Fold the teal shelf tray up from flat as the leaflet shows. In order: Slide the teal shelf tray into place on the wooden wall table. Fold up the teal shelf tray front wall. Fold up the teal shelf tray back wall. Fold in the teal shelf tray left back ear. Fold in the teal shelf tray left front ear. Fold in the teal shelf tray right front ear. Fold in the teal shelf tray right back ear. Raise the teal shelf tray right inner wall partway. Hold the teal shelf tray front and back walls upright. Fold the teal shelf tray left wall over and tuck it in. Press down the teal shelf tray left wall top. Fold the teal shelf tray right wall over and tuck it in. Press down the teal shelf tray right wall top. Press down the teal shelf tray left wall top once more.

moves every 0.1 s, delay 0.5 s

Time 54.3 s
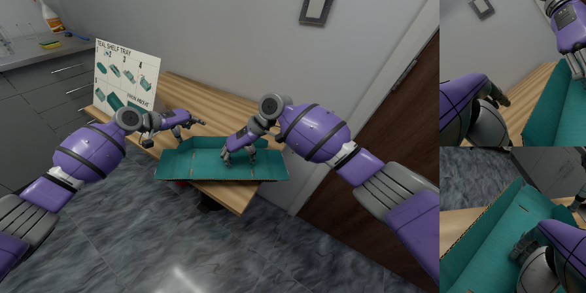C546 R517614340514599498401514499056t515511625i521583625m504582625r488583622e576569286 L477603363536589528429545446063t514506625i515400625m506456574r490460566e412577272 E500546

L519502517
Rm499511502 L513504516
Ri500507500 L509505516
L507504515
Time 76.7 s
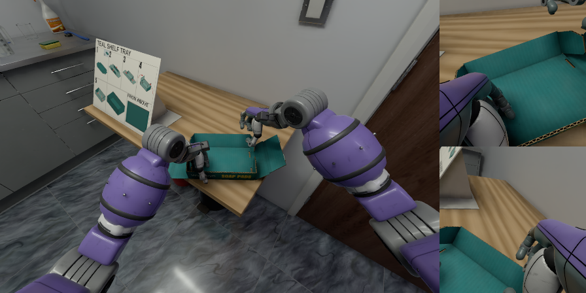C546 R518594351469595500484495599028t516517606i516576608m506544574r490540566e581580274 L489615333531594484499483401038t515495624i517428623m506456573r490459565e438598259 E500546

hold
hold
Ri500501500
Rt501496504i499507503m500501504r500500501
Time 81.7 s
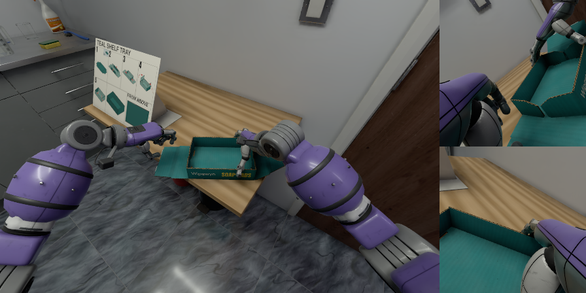C546 R514610343466594501502500600096t519464607i521629608m504629608r488630605e579588265 L454606344531592522426538445029t515484610i516423610m506456574r490460566e409588252 E500546

L500515501i500499500
hold
L500501500
hold
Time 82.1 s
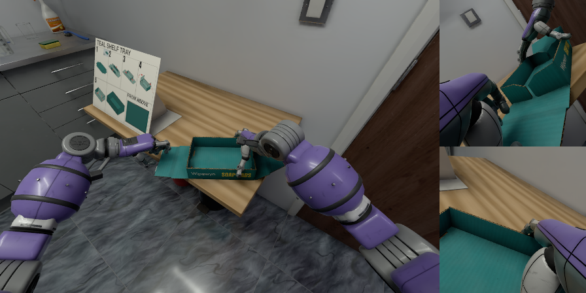C546 R514610343466594501502500600096t519464607i521629608m504629609r488630605e579588265 L449616344540589522422546457028t515483609i516424608m507457574r490460565e412589254 E500546

hold
hold
hold
L500500500
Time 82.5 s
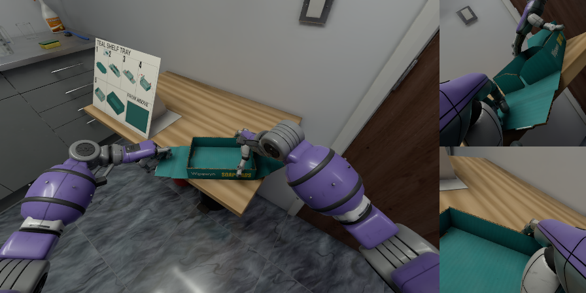C546 R514610343466594501502500600096t519464607i521629607m504629609r488630605e579588265 L449621345540589522422546457028t516483607i516424608m506456574r490460566e413590254 E500546

hold
Ri499498501
Rt497508505
Rm499500500
L503500501
Rt496505504i500497502m500499501r500499501 L508500501
L512500501
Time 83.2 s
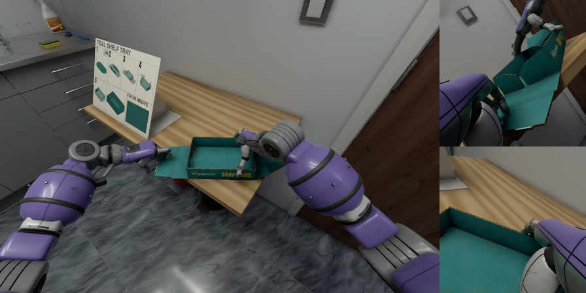C546 R514610343466594501502500600096t519463606i521629607m504629609r488630605e579588265 L449621344540589522422546457028t516483607i516424608m506456574r490460566e413590254 E500546

L513500501
L511497501
L506493500
L504489500
L503487501499500501500
L504484501499500502500
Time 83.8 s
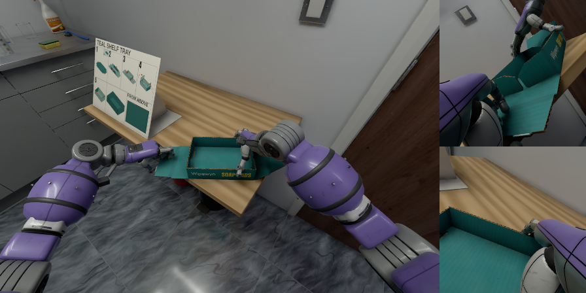C546 R514610343466594501502500600096t519463607i521629607m504629609r488630605e579588265 L453621344540589522422546457028t516483607i516424608m506456574r490460566e414591254 E500546

L505483501499500502500
L508480501499500502500
L511478501
L516476500
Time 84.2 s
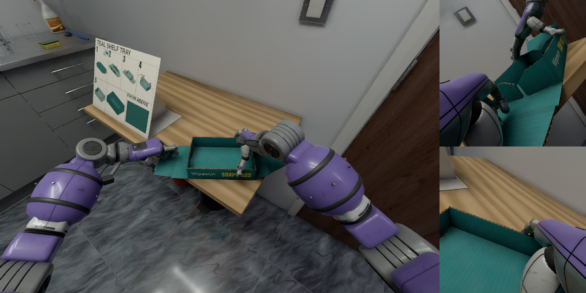C546 R514610343466594501502500600096t519463607i521629607m504629609r488630605e579588265 L456617344540589522422545457028t516483607i516423608m506456574r490460566e414591254 E500546

L520476500t500499500
L525477500
L528479500
L530484500t500499499
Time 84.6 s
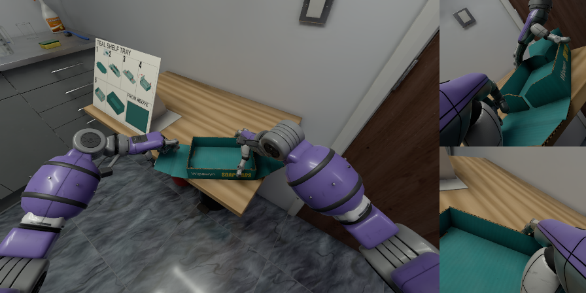C546 R514610343466594501502500600096t519463606i521629607m504629609r488631605e579588265 L458610344537591521421542456029t516483607i516423608m506456574r490460566e412589256 E500546

L530489500
L528494500
L525497500
L508497502500500499500
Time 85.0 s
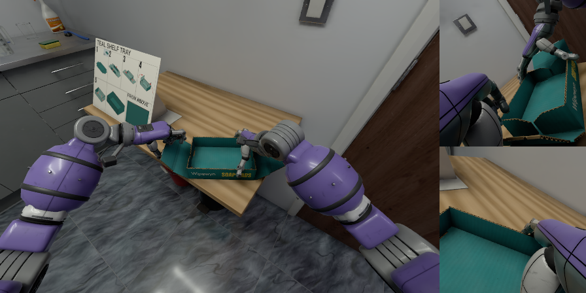C546 R514610343466594501502500600096t519463607i521629607m504629609r488631605e579588265 L467600344537591521420542456028t516483607i516423608m506456574r490460566e414588259 E500546

L480497505501500498500
L458497508502500497500
L451497509502500496500
L451496510501500496500
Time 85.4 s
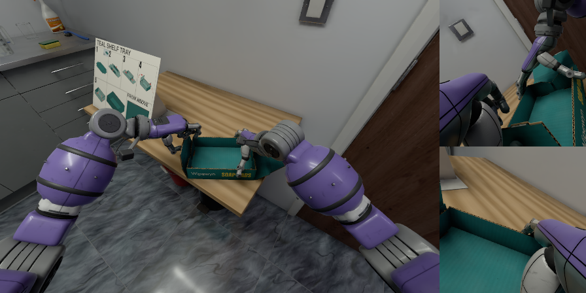C546 R514610343466594501502500600096t519463607i521629607m504629609r488631605e579588265 L479595344537591520420542456027t516482606i516423608m506456574r490460566e418589262 E500546

L452496509501500497500
L461496508502500497500
L482499504
hold
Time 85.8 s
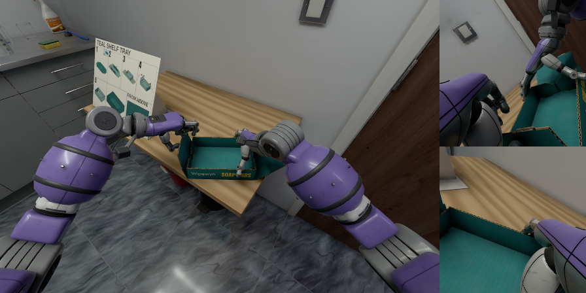C546 R514610343466594501502500600096t519463607i521629607m504629609r488631605e579588265 L469594346540589522422546457027t516482606i516423608m506456574r490460566e413586261 E500546

hold
hold
hold
Lt500501502i500499502m500500501
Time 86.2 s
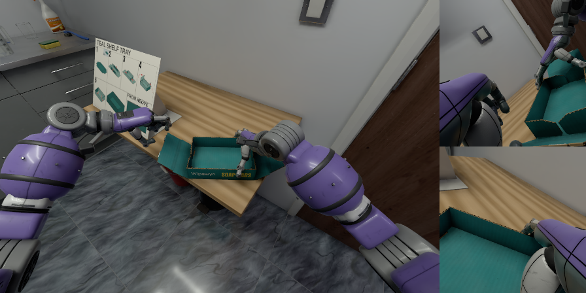C546 R514610343466594501502500600096t519463607i521629607m504629609r488631605e579588265 L452592349544586524424551459027t516482606i516423608m506456574r490460566e409583260 E500546

Lt502505509i500493510m500499512r500501505
Lt503514515i501482516m499491531r499499524
Lt498524515i503477513m498462546r498473550
Lt499524508i505484506m498441536r498445549
Lt498514501i502494501m499449517r498437527
Lt499506498i502496499m500472502r500465506
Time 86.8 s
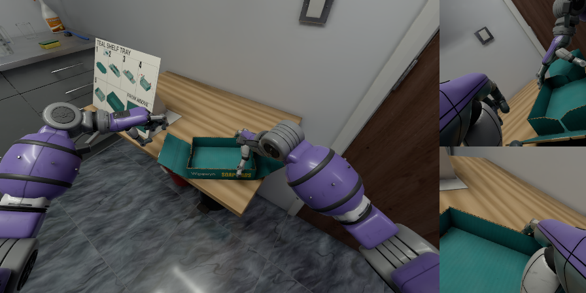C546 R514610343466594501502500600096t519463607i521629607m504629609r488631605e579588265 L452592349544586524424550459028t516483607i516422609m506457575r490460566e409583260 E500546

Lr500483498
Lr500493498
Lt500501500
hold
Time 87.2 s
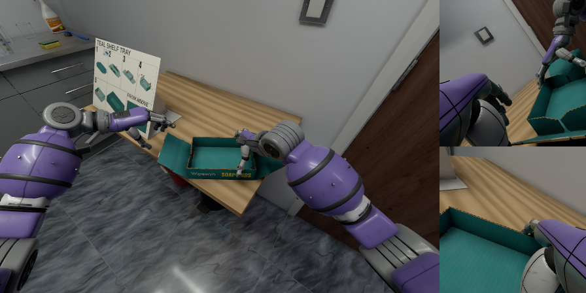C546 R514610343466594501502500600096t519463607i521629607m504629609r488631605e579588265 L452592349544586524424550459090t516509624i520398625m504410626r488422623e409583260 E500546

hold
L497503499t500497501i500502501m500502500r500502500
L493506498t500495502i500505502r500503500
L491507498499501500500t500495502m499500500r500505500
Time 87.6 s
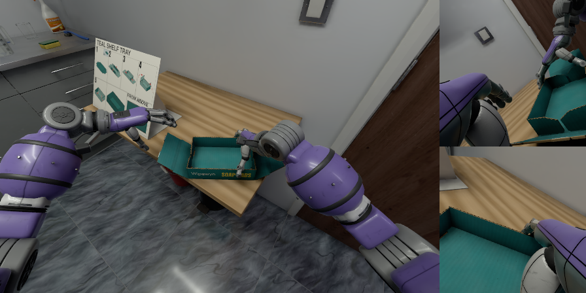C546 R514610343466594501502500600096t519463607i521629607m504629609r488631605e579588265 L452592349544586524424550459096t515512623i521394624m504394625r488394622e409583260 E500546

L492507499t500490502i500507501m500501500r500506500
L492507499500501500500t500498500i500501500m500502500r500502500
L492507498500501501500t500497499i500503499m500505500r500505500
L492507499i500503499m500505500
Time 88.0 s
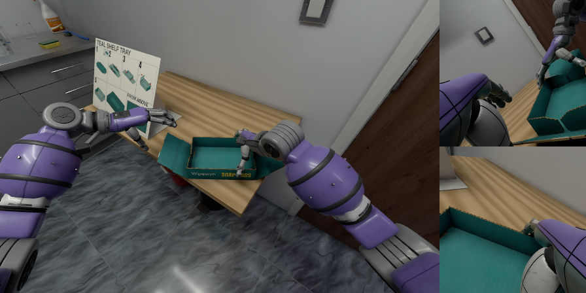C546 R514610343466594501502500600096t519463607i521629607m504629609r488631605e579588265 L451592349544586524424550459096t515511623i521395624m504395625r488395622e409584260 E500546

L492507499500501500500t500496500m500505500r500505500
L492507498500501500500i500503500m500505500r500504500
L492507498t500495500i500505500m500505500r500505500
L492508499m500505500
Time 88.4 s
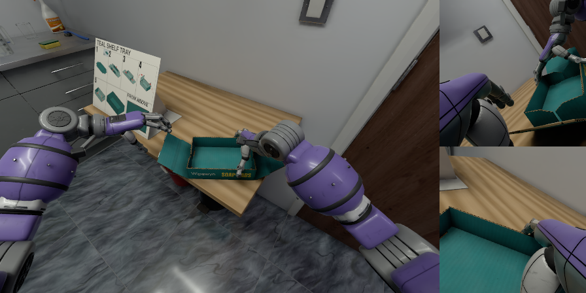C546 R514610343466594501502500600096t519463607i521629607m504629609r488631605e579588265 L448595348544587523424550460090t515504625i521401626m504397625r488400622e408583259 E500546

L492507499500501500500t500496500i500505500m500505500r500505500
L492507498t499497500m500505500
L492507498499501500500t499495500i500505500m500505500r500505500
L492507498499501500500m500505500
